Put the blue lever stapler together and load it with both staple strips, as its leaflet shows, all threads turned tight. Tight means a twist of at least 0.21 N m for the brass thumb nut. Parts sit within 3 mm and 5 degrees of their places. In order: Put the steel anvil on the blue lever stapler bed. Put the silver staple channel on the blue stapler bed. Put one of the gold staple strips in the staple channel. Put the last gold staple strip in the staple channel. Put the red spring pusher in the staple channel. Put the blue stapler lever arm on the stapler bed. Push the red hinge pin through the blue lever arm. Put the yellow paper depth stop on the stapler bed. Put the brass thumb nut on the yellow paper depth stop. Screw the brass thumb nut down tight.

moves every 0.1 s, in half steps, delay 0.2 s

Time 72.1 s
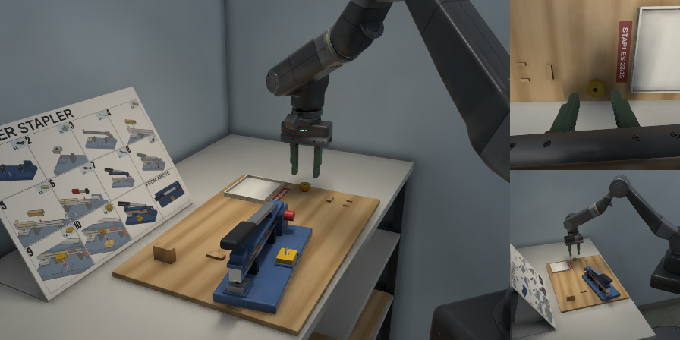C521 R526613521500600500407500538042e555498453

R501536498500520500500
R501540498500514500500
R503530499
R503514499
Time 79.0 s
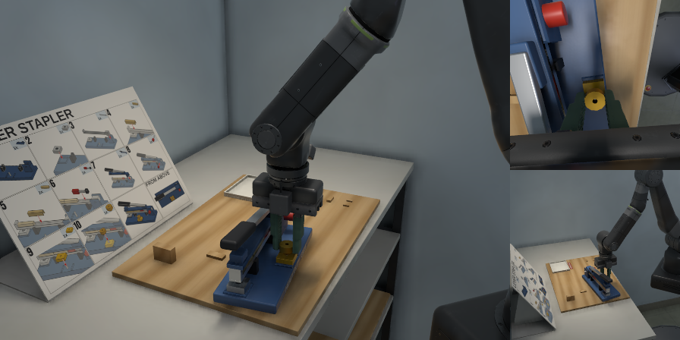C521 R511613438500600500589500453025e549476406

R502500501500612500500
R502500501500612500500
R502500501500604500500
R502500501500564500500
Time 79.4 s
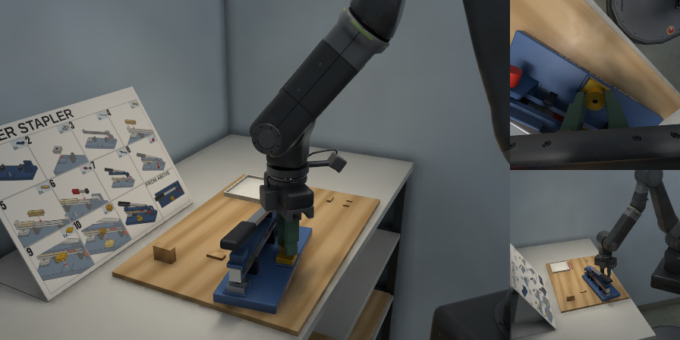C521 R511613438500600500523500403025e549476406

R502498501500524500500
hold
hold
R502500501500498500510
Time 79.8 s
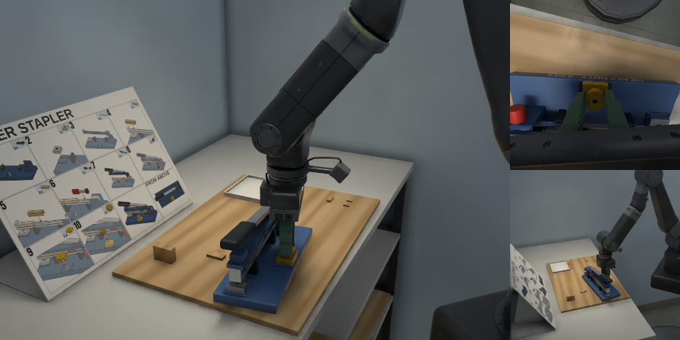C521 R511613438500600500483500401025e549476406

R502500501500498500509
hold
hold
R503498499500492500500
R503498499500452500500
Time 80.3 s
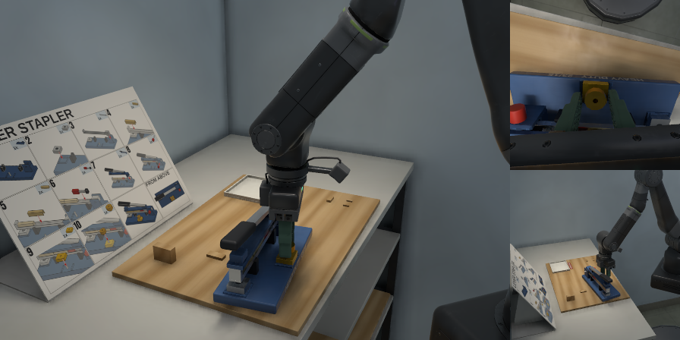C521 R511613438500600500484500401035e549477406

R503498499500410500500
R503500499500392500500
R503500499500390500500
R502498501500390500500
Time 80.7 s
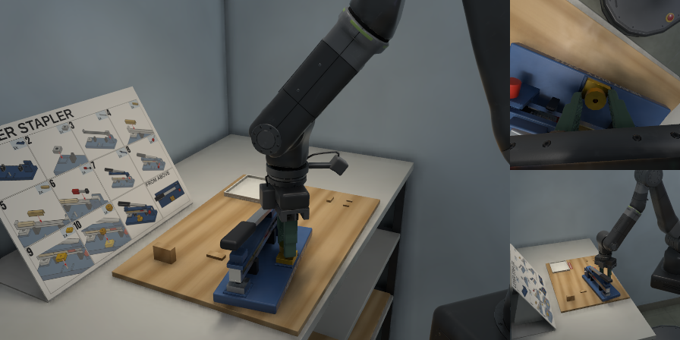C521 R511613438500600500529500404034e549477406

R502498501500390500500
R503498499500388500500
R503498499500388500500
R502498501500390500500
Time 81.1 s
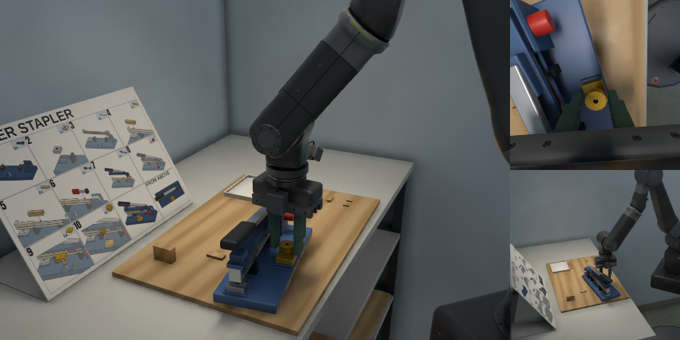C521 R511613438500600500591500458034e549477406

R502500501500390500500
R502500501500388500500
R503498499500388500500
R503498499500390500500
